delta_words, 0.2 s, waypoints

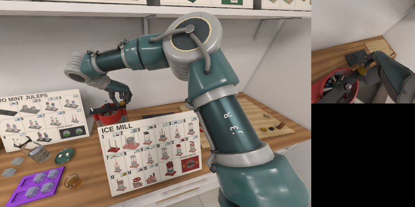R -164 303 406, 0 100 0, 73 0 68, 24, tips 13 26 125, 25 66 125, 4 66 126, -10 43 56, -22 41 51. Base. Head -14 37. Camera 570, 0 61 79, 100 0 0

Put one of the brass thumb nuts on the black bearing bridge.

R down 1 ccw 20 open 4t500498500i500504500m500503500r500500501l501499501 B500500500
